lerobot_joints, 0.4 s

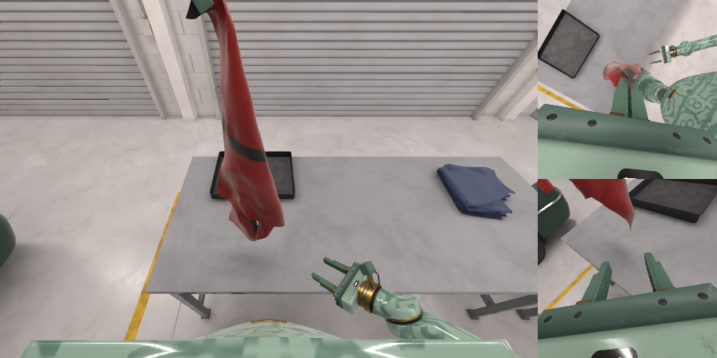R joints -12 48 -44 105 -35 0 60, 294 -155 1052, 61 65 -46, 73 -68 -1, 50. L joints 130 31 -93 83 162 -104 22, 428 83 1636, 13 -40 -91, -94 -35 3, 2. Torso joints 647. Base. Head 0 49. Camera 91 0 1683, 66 0 -75, 0 -100 0
{"right_j1.pos": -12.3, "right_j2.pos": 47.8, "right_j3.pos": -44.2, "right_j4.pos": 105.4, "right_j5.pos": -35.4, "right_j6.pos": 0.0, "right_j7.pos": 60.2, "right_grip.pos": 45, "left_j1.pos": 130.4, "left_j2.pos": 30.9, "left_j3.pos": -93.4, "left_j4.pos": 83.4, "left_j5.pos": 162.4, "left_j6.pos": -104.1, "left_j7.pos": 22.2, "left_grip.pos": 2, "t1.pos": 647.2, "forward.pos": 0.0, "left.pos": 0.0, "turn_left.pos": 0.0, "pan.pos": -0.1, "tilt.pos": 48.7}

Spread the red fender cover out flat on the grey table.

{"right_j1.pos": -17.0, "right_j2.pos": 42.1, "right_j3.pos": -36.5, "right_j4.pos": 99.3, "right_j5.pos": -39.6, "right_j6.pos": 10.6, "right_j7.pos": 53.5, "right_grip.pos": 45, "left_j1.pos": 130.4, "left_j2.pos": 33.5, "left_j3.pos": -89.4, "left_j4.pos": 86.5, "left_j5.pos": 162.9, "left_j6.pos": -101.2, "left_j7.pos": 20.0, "left_grip.pos": 0, "t1.pos": 647.3, "forward.pos": 0.2, "left.pos": 0.0, "turn_left.pos": 0.0, "pan.pos": -0.3, "tilt.pos": 48.7}
